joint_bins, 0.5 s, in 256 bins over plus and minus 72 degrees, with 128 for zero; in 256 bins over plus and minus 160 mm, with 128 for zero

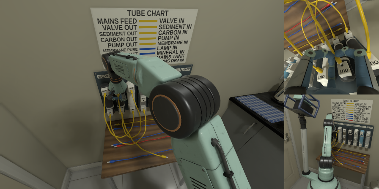R joints -27 29 62 -9 72 -9, 566 257 1153, 20 1 -98, 77 61 17, 0, tips 0 0 130, 11 11 131, -8 5 130. Torso joints 281. Base. Head -8 36. Camera 59 198 1547, 80 -11 -59, -14 -99 0

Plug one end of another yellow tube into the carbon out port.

128 131 123 128 131 129 54 128 128 128 128 128 128 128 128 128 128 128 128 128 128 128
